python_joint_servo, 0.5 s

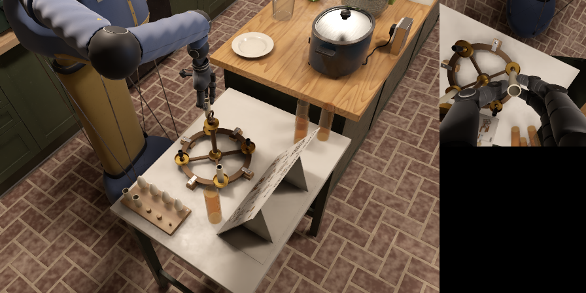R joints 100 28 -116 127 -66 -6 85, 552 -69 195, 0 2 -100, -21 98 2, 13, tips 0 -19 176, 15 16 178, -15 17 178. Torso joints 842. Base. Camera 1180 -1000 1255, -34 54 -77, 88 46 -7
arm.servo_j([1.748, 0.481, -2.030, 2.225, -1.158, -0.108, 1.477])
arm.gripper.move(0.013)
arm.move_thumb(0.000, -0.019, 0.176)
arm.move_index(0.015, 0.016, 0.178)
arm.move_middle(-0.015, 0.017, 0.178)
torso.move(0.842)
base.move(0.000, 0.000, 0.000)

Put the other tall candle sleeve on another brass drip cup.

arm.servo_j([1.718, 0.467, -2.059, 2.207, -1.137, -0.158, 1.466])
arm.gripper.move(0.000)
arm.move_thumb(0.000, -0.009, 0.172)
arm.move_index(0.015, 0.008, 0.175)
arm.move_middle(-0.015, 0.010, 0.175)
